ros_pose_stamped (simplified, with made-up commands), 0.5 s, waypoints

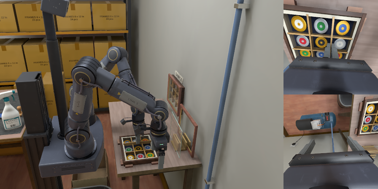R 399 -380 202, 0 0 -100, 0 100 0, 110. L 372 -44 39, -2 0 -100, 0 100 0, 4. Base. Camera 179 -1153 876, 17 89 -43, 98 -18 1
right_pose: {position: {x: 0.3992, y: -0.3797, z: 0.2018}, orientation: {x: -0.001, y: -1.000, z: 0.000, w: 0.001}}
right_gripper: {position: 0.1100}
left_pose: {position: {x: 0.3723, y: -0.0439, z: 0.0391}, orientation: {x: 0.002, y: -1.000, z: 0.002, w: 0.010}}
left_gripper: {position: 0.0036}
base: {forward: 0.0000, left: 0.0000, turn_left: 0.000}

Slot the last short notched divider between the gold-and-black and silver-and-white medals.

right_pose: {position: {x: 0.3990, y: -0.3799, z: 0.2018}, orientation: {x: -0.001, y: -1.000, z: 0.000, w: 0.001}}
left_pose: {position: {x: 0.3745, y: -0.0441, z: 0.0337}, orientation: {x: 0.002, y: -1.000, z: 0.000, w: 0.009}}
left_gripper: {position: 0.0000}
